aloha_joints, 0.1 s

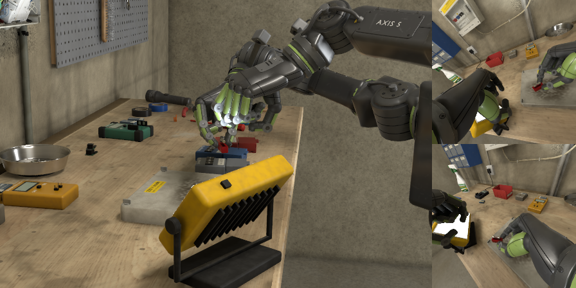R joints 61 101 -44 128 92 -46 75, 420 -310 131, 29 66 -70, 92 -40 0, 1, tips 16 36 124, 16 59 125, 6 45 62, -10 43 56, -22 42 51. L joints 120 -5 -89 82 78 -68 76, 452 -213 171, 10 -19 -98, -91 37 -17, 10, tips 17 -29 106, 18 -64 108, 6 -44 74, -10 -40 66, -21 -39 59. Torso joints 305. Camera 1053 546 397, -57 -78 -25, -81 58 2
[2.091, -0.086, -1.554, 1.430, 1.358, -1.187, 1.320, 0.11, 0.017, -0.029, 0.106, 0.018, -0.064, 0.108, 0.006, -0.044, 0.074, -0.010, -0.040, 0.066, -0.021, -0.039, 0.059, 1.070, 1.759, -0.763, 2.236, 1.614, -0.801, 1.302, 0.01, 0.016, 0.036, 0.124, 0.016, 0.059, 0.125, 0.006, 0.045, 0.062, -0.010, 0.043, 0.056, -0.022, 0.042, 0.051, 0.305]

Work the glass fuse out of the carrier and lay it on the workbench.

[2.070, -0.096, -1.572, 1.440, 1.326, -1.167, 1.343, 0.10, 0.017, -0.029, 0.106, 0.018, -0.065, 0.108, 0.006, -0.044, 0.074, -0.010, -0.040, 0.065, -0.021, -0.039, 0.059, 1.062, 1.660, -0.714, 2.259, 1.525, -0.869, 1.400, 0.00, 0.016, 0.043, 0.122, 0.017, 0.051, 0.123, 0.006, 0.045, 0.062, -0.010, 0.043, 0.056, -0.022, 0.042, 0.051, 0.305]
